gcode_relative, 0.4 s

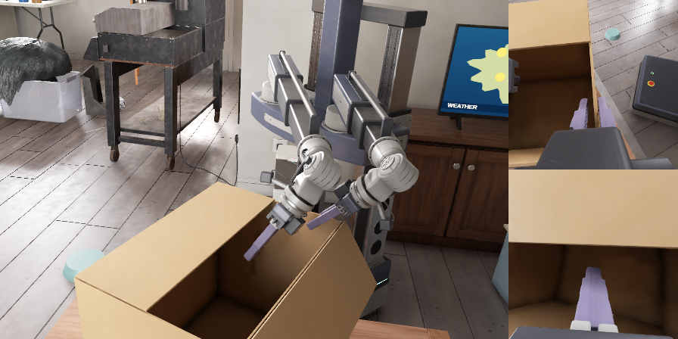R 652 483 797, 50 -28 -82, -83 -43 -36, 0. L 472 487 819, 27 -63 -72, -92 -40 0, 15. Camera 1157 1137 1382, -55 -72 -42, -80 59 4

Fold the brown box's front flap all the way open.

T1 G91 G1 X0.0 Y0.0 Z0.0 A0.0 B0.0 C0.0 S0.3
T2 G91 G1 X0.0 Y0.0 Z0.0 A0.0 B0.0 C0.0 S0.0
